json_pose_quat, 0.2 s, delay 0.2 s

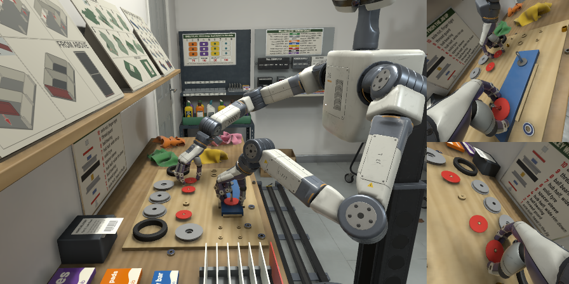R 621 -145 29, -1 0 -100, 90 43 -1, 48, tips 15 16 125, 24 79 126, 6 79 125, -10 40 66, -21 39 60. L 472 67 45, -1 0 -100, -79 61 0, 50, tips 15 -15 125, 24 -81 125, 6 -80 125, -10 -43 56, -22 -42 51. Base. Camera 550 966 522, -2 -96 -29, -100 3 -2
{"right": {"position": [0.621, -0.145, 0.029], "rotation": [0.003, -0.535, -0.845, 0.002], "gripper": 0.048, "thumb": [0.015, 0.016, 0.125], "index": [0.024, 0.079, 0.126], "middle": [0.006, 0.079, 0.125], "ring": [-0.010, 0.040, 0.066], "little": [-0.021, 0.039, 0.060]}, "left": {"position": [0.472, 0.067, 0.045], "rotation": [0.003, 0.440, -0.898, 0.001], "gripper": 0.050, "thumb": [0.015, -0.015, 0.125], "index": [0.024, -0.081, 0.125], "middle": [0.006, -0.080, 0.125], "ring": [-0.010, -0.043, 0.056], "little": [-0.022, -0.042, 0.051]}, "base": [0.000, 0.000, 0.000]}

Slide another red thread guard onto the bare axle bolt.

{"right": {"position": [0.621, -0.145, 0.028], "gripper": 0.029, "thumb": [0.016, 0.027, 0.123], "index": [0.023, 0.073, 0.124], "middle": [0.006, 0.073, 0.123], "ring": [-0.010, 0.040, 0.062], "little": [-0.020, 0.039, 0.056]}, "left": {"position": [0.473, 0.067, 0.074], "rotation": [-0.005, 0.407, -0.913, 0.000], "gripper": 0.065, "thumb": [0.015, -0.007, 0.124], "index": [0.024, -0.087, 0.125], "middle": [0.006, -0.086, 0.125], "ring": [-0.010, -0.040, 0.064], "little": [-0.021, -0.039, 0.056]}}
